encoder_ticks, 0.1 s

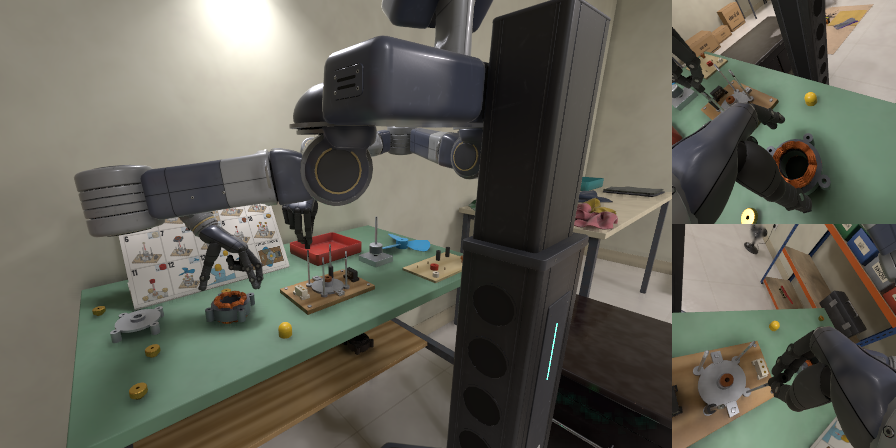R joints 8 97 -97 82 133 -65 -66, 352 101 147, -1 1 -100, -65 76 1, 5, tips 15 35 124, 24 54 125, 6 55 125, -10 43 56, -22 42 51. L joints 60 83 -97 80 117 -105 -95, 356 306 78, -25 17 -95, 56 83 0, 96, tips 15 12 123, 24 -106 124, 6 -106 126, -10 -40 66, -21 -39 59. Torso joints 527. Base. Camera -312 503 388, 78 -58 -26, -60 -80 -2
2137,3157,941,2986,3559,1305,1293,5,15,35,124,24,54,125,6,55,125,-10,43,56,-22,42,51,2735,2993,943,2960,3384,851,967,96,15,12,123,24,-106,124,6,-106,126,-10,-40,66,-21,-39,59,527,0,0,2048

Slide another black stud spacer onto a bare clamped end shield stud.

2145,3143,942,2986,3561,1309,1286,0,16,42,122,23,50,123,6,52,123,-11,43,56,-21,41,52,2735,2993,943,2960,3384,851,967,96,15,12,123,23,-106,124,6,-106,125,-10,-40,66,-21,-40,59,527,0,0,2048
